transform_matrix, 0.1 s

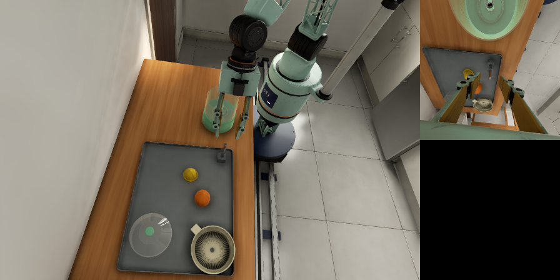R 657 296 179, 20 33 -92, -85 53 0, 61. Base. Camera 1009 666 903, -32 -42 -85, -88 46 10
matrix: -0.492 -0.847 0.203 0.657 -0.780 0.532 0.329 0.296 -0.386 0.004 -0.922 0.179; gripper: 0.061
base: 0.000 0.000 0.000

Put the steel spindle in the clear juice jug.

matrix: -0.489 -0.845 0.214 0.659 -0.772 0.534 0.344 0.301 -0.405 0.003 -0.914 0.171; gripper: 0.046
